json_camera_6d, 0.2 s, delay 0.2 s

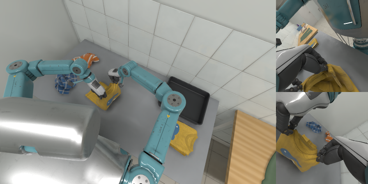R -151 -69 832, -7 48 88, -84 -51 21, 0, tips 16 38 125, 21 52 126, 3 46 125. L -227 30 771, -7 47 88, -84 -50 21, 0, tips 15 -37 125, 21 -50 126, 5 -47 125. Base. Camera 1692, 7 -47 -88
{"right": {"position": [-0.151, -0.069, 0.832], "rotation": [-0.541, 0.720, -0.434, -0.838, -0.505, 0.206], "gripper": 0.000, "thumb": [0.016, 0.038, 0.125], "index": [0.021, 0.052, 0.126], "middle": [0.003, 0.046, 0.125]}, "left": {"position": [-0.227, 0.030, 0.771], "rotation": [-0.540, 0.722, -0.434, -0.839, -0.504, 0.206], "gripper": 0.000, "thumb": [0.015, -0.037, 0.125], "index": [0.021, -0.050, 0.126], "middle": [0.005, -0.047, 0.125]}, "base": [0.000, 0.000, 0.000]}

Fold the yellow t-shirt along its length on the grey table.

{"right": {"position": [-0.191, -0.086, 0.838], "rotation": [-0.499, 0.747, -0.440, -0.864, -0.471, 0.180], "gripper": 0.000, "thumb": [0.020, 0.080, 0.102], "index": [0.018, 0.025, 0.111], "middle": [0.006, 0.035, 0.118]}, "left": {"position": [-0.261, 0.017, 0.776], "rotation": [-0.499, 0.744, -0.444, -0.864, -0.470, 0.183], "gripper": 0.000, "thumb": [0.021, -0.076, 0.104], "index": [0.018, -0.023, 0.111], "middle": [0.005, -0.036, 0.118]}, "base": [-0.007, -0.018, -0.047]}
